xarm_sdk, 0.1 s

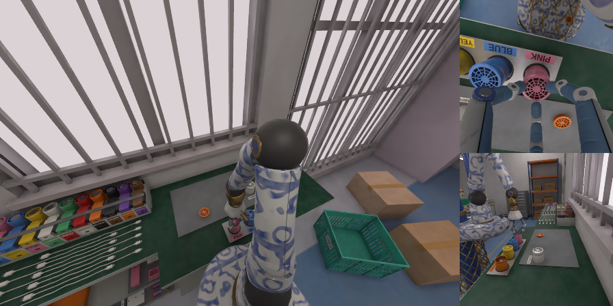R 336 -54 844, 0 0 -100, 31 95 0, 36, tips 0 -27 145, 22 12 145, -22 13 145. Base. Camera 18 116 1549, 70 -32 -63, -42 -91 0
arm.set_servo_cartesian([336.1, -54.4, 843.8, -180.0, -0.1, 161.9])
arm.set_gripper_position(214)
arm.move_thumb(0.0, -26.9, 145.1)
arm.move_index(21.6, 12.3, 145.1)
arm.move_middle(-22.4, 12.7, 145.0)
base.move(0.0, 0.0, 0.0)

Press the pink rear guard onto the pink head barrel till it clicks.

arm.set_servo_cartesian([336.1, -54.3, 842.5, -180.0, -0.1, 161.9])
arm.set_gripper_position(237)
arm.move_thumb(0.0, -29.0, 147.1)
arm.move_index(25.6, 14.3, 147.1)
arm.move_middle(-25.4, 14.7, 147.0)
base.move(0.1, 0.0, 0.0)
